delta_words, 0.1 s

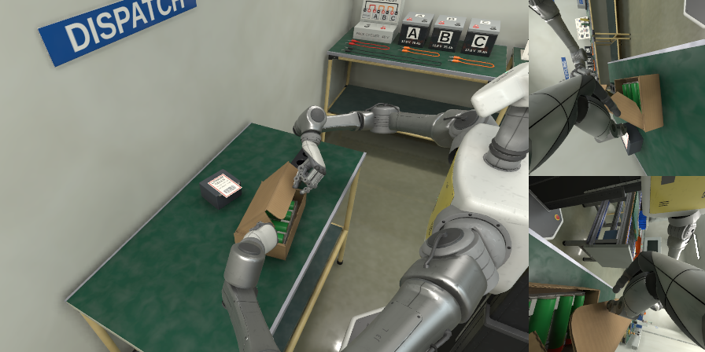R 90 753 814, -59 69 -42, 58 0 -81, 7, tips 16 34 134, 17 67 135, 7 47 80, -11 44 71. L -63 762 616, -46 62 63, -82 -4 -57, 8, tips 16 -34 135, 17 -68 136, 7 -47 80, -11 -43 72. Base. Camera 939, -2 65 76, 100 3 0

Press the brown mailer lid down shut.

R left 3 down 5 away 1 cw 1 open 5t499495501i500500500m500500500r500500499 L left 18 up 17 away 17 tipnear 3 cw 6 tipright 14 open 1t500500500i500500500m500500500r500500500 B500500500
